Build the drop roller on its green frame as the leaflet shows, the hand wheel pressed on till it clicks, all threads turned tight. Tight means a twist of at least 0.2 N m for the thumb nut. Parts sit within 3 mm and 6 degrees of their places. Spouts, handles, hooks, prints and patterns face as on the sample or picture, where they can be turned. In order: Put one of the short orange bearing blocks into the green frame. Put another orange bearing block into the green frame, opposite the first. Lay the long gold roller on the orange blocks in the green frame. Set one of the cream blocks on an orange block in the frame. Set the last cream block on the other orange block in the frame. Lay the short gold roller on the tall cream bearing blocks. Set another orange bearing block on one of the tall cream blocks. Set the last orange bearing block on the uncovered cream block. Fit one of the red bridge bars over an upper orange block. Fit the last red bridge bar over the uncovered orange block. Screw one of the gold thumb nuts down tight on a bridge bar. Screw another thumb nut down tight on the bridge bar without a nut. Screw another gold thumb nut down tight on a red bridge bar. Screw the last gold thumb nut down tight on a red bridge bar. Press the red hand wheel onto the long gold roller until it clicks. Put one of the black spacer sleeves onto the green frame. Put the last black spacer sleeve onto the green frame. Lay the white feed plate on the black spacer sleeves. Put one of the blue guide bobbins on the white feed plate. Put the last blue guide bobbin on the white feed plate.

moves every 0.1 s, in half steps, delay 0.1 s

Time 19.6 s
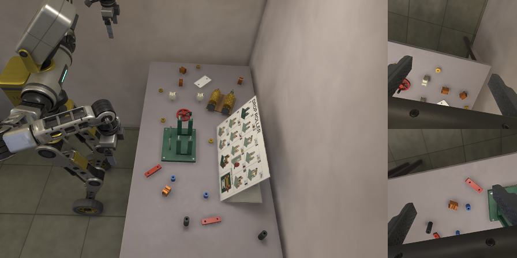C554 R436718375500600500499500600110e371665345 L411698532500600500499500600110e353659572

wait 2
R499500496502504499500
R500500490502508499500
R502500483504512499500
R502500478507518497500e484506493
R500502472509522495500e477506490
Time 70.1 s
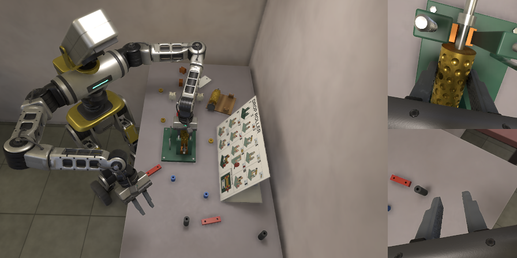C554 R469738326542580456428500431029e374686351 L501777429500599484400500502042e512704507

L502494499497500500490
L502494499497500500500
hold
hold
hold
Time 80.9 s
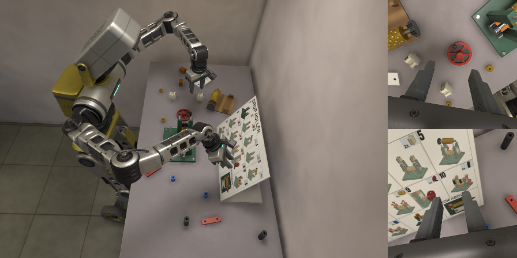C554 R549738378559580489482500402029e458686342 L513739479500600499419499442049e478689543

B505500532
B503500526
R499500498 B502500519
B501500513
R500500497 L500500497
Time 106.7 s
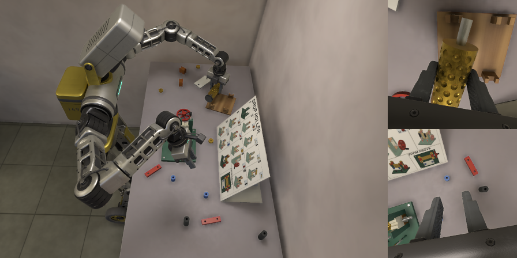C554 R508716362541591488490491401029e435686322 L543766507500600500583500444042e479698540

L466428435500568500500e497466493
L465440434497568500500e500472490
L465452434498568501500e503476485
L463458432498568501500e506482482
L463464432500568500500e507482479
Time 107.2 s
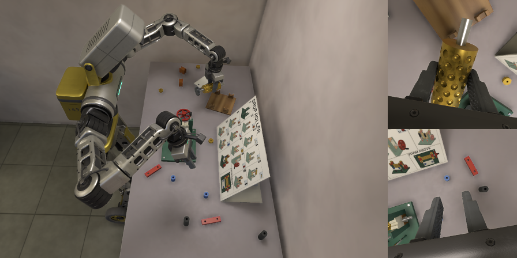C554 R508716362541590488490491401029e435686322 L534749491500600500533500406042e478689538

L463468432500568500500e508488478
L463472435498568501500e510488474
L463474432498568501500
L463476432500568500500
L462478430501568502500
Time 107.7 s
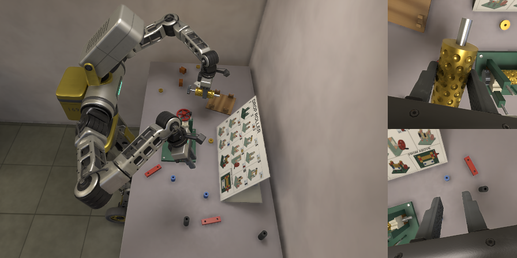C554 R508716362541591488490491401029e435686322 L524743473500600500470500405042e481686531

L461482429501568502500
L460484427500568500500
L457484424500568500500
L456486420501568502500
L454492414500568503500
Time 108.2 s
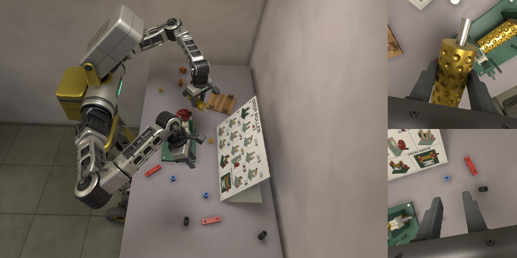C554 R508716362541590488490491401029e435686322 L514740454501600500418501442042e485685520

L453502412498566501500e512498432
L455518421500556500500
L463532435502544499500
L480540462500528500500
L492540486500516500500
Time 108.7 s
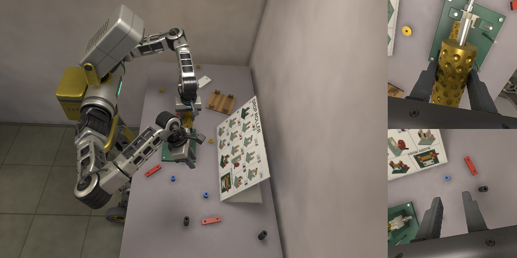C554 R508716362541590488490491401029e435686322 L502745432500600500400500494042e488687503

L498530501
L498518501
L498504501
hold
hold
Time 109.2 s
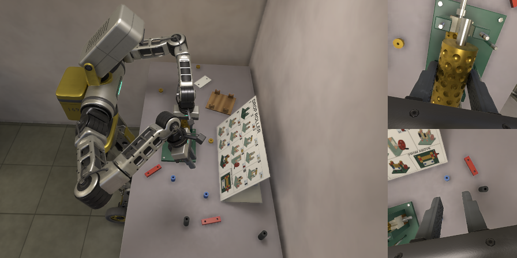C554 R508716362541590488490491401029e435686322 L501753430500600500400500502042e489692502

hold
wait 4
L499500498
L499510498
L497524500
L497532500
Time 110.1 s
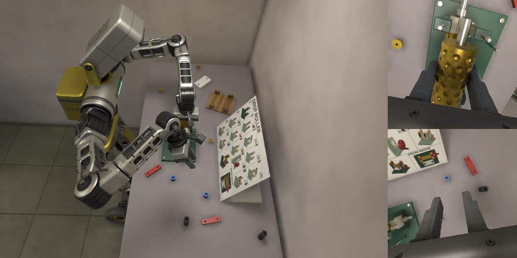C554 R508716362541590488490491401029e435686322 L501756430500600499400500501042e489693501

L497526500
L500512500
L498500501
hold
hold
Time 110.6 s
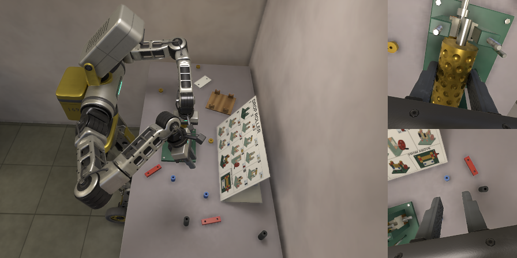C554 R508716362541590488490491401029e435686322 L500762430500600499400500501042e490696501

hold
L500496500
L500500500
L500504500
L500506500
L500510500
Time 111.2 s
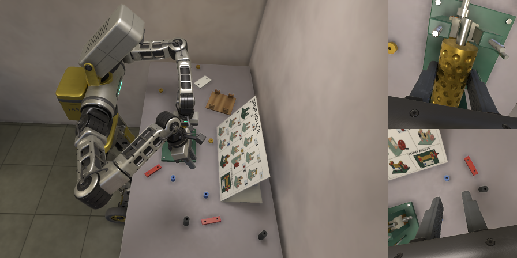C554 R508716362541590488490491401029e435686322 L501764430500600499400500501042e490697501

L500512500
L497510500
L497506500
L498502501
L500504500500500500510
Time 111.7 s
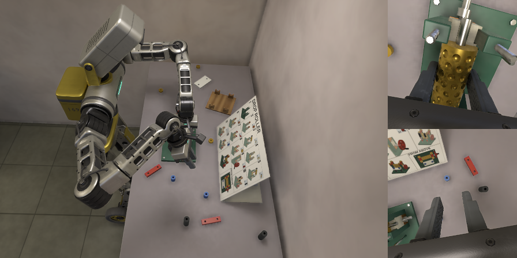C554 R508716362541590488490491401029e435686322 L500769430500600500400500501042e490700501

L500502500500500500507
hold
hold
hold
hold
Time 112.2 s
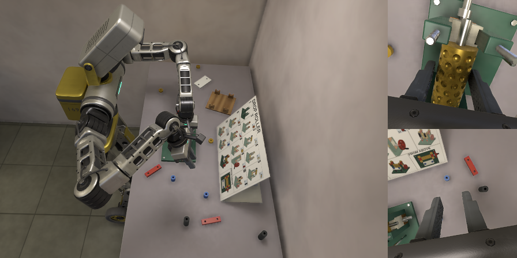C554 R508716362541590488490491401029e435686322 L501769430500600499400500501049e490700500

hold
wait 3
L500486500
L500470500
L500444500
L500422503
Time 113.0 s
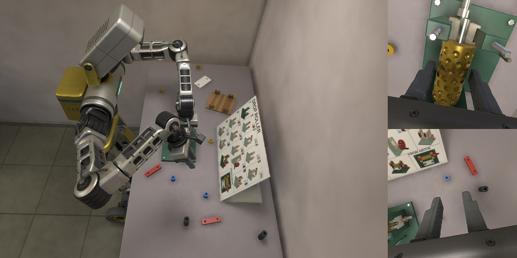C554 R508716362541590488490491401029e435686322 L500765430500600499400500501049e490699501

L500408513
L497412531
L496444565
L494480597
L492502612e476494604
